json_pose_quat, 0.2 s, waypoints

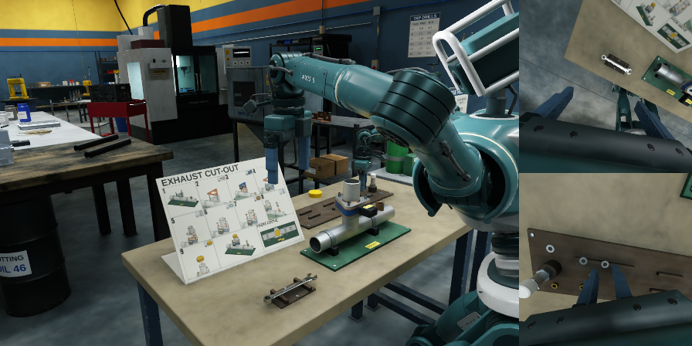R 490 -391 53, -1 1 -100, -15 99 1, 25. L 352 370 336, 0 0 -100, 0 -100 0, 110. Base. Camera -58 1002 554, 59 -76 -28, -80 -60 -4
{"right": {"position": [0.490, -0.391, 0.053], "rotation": [0.006, 0.073, -0.997, -0.006], "gripper": 0.025}, "left": {"position": [0.352, 0.370, 0.336], "rotation": [0.000, -1.000, -0.001, 0.000], "gripper": 0.110}, "base": [0.000, 0.000, 0.000]}

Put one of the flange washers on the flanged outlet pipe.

{"right": {"position": [0.489, -0.392, 0.044], "rotation": [0.003, 0.072, -0.997, -0.004]}, "left": {"position": [0.352, 0.371, 0.336]}, "base": [0.000, 0.000, 0.001]}
